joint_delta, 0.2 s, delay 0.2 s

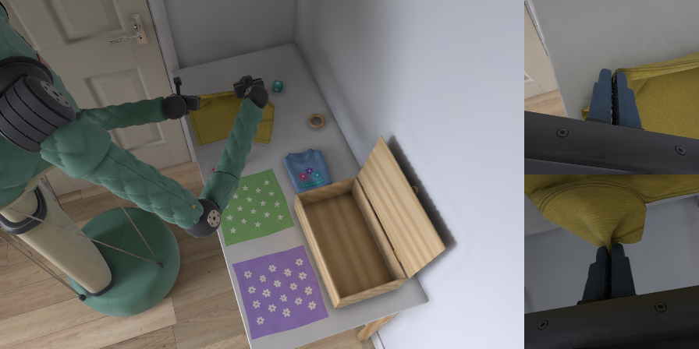R joints 23 26 -40 91 -103 46 -51, 777 -17 887, 30 82 -49, -94 35 0, 3. L joints -4 5 -37 110 -47 -88 73, 585 70 842, 59 49 -64, 65 -76 2, 4. Torso joints 891. Base. Camera 117 -1000 2155, 31 41 -86, 79 -61 -1

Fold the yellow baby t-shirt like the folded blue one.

R484499515495539483454497 L496581471543579605435502
